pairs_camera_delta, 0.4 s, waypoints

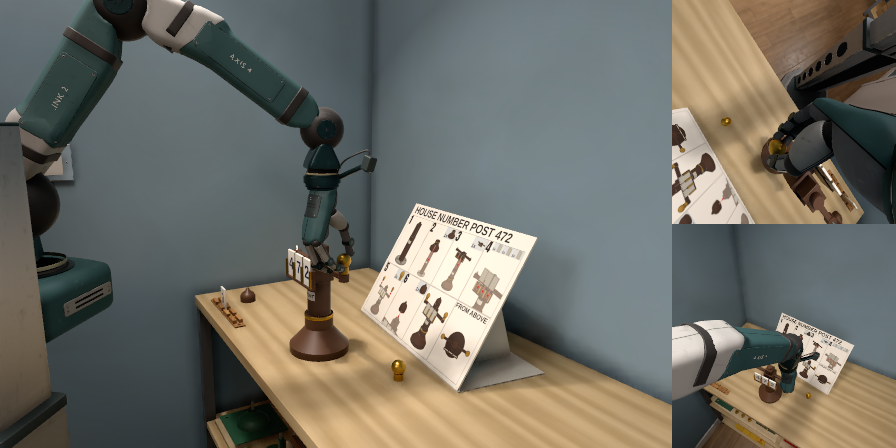R 10 64 922, 44 71 55, -59 69 -41, 23, tips 16 25 124, 24 62 125, 7 64 125. Base. Camera 1278, 0 -98 -19

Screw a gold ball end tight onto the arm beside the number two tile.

position x=+3 y=+1 z=-2 rotation rx=+0.0 ry=-49.3 rz=-9.7 grip=+7 thumb thumb_x=+0 thumb_y=-2 thumb_z=+0 index index_x=+0 index_y=+6 index_z=+0 middle middle_x=+0 middle_y=+5 middle_z=+0 | base forward=+0 left=+0 turn_left=+0.0
